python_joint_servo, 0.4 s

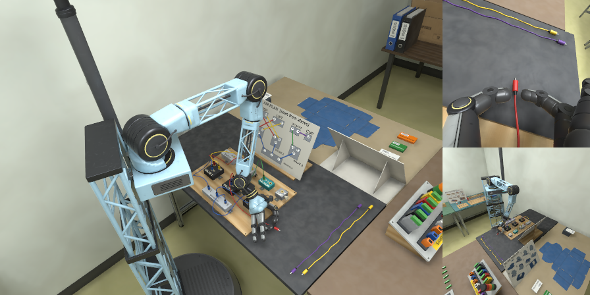R joints -21 88 -7 115 58 -44 112, 508 -92 25, 31 -61 -73, -81 -57 14, 16, tips 0 -21 158, 30 125 157, 0 18 160, -30 124 157. Torso joints 848. Camera 100 -960 1393, 17 74 -66, 94 -32 -11
arm.servo_j([-0.366, 1.529, -0.121, 2.001, 1.009, -0.770, 1.954])
arm.gripper.move(0.016)
arm.move_thumb(0.000, -0.021, 0.158)
arm.move_index(0.030, 0.125, 0.157)
arm.move_middle(0.000, 0.018, 0.160)
arm.move_ring(-0.030, 0.124, 0.157)
torso.move(0.848)

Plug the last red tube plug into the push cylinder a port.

arm.servo_j([-0.361, 1.532, -0.124, 1.997, 1.003, -0.769, 1.954])
arm.gripper.move(0.017)
arm.move_middle(0.000, 0.019, 0.160)
arm.move_ring(-0.030, 0.125, 0.157)
